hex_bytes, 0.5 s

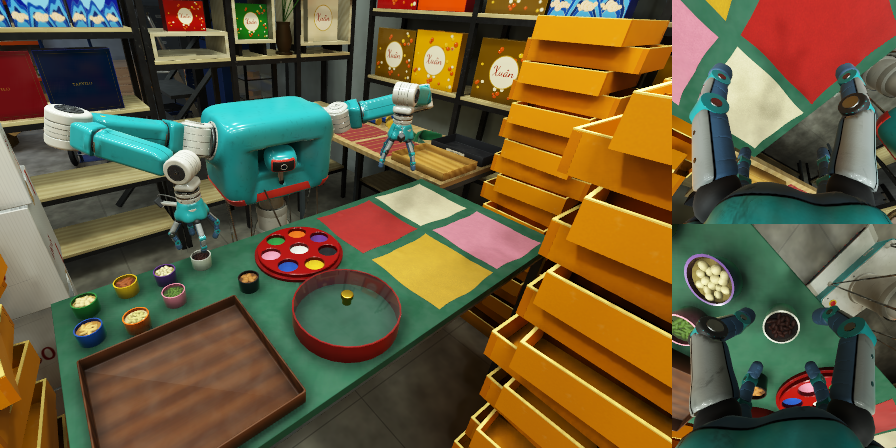R -358 561 812, 0 100 1, 81 -1 59, 82, tips 0 -48 123, 47 0 123, 0 47 123, -47 0 123. L 222 439 1142, 0 100 1, -81 0 -59, 126, tips 0 73 123, 73 0 123, 0 -73 123, -73 0 123. Base. Camera 648, 2 52 85, 100 -4 0

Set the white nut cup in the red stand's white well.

7EA7E69FE80080080059E800800800800800800800800800800800800800800800800800800000800800800800800800800800800800800800800800800
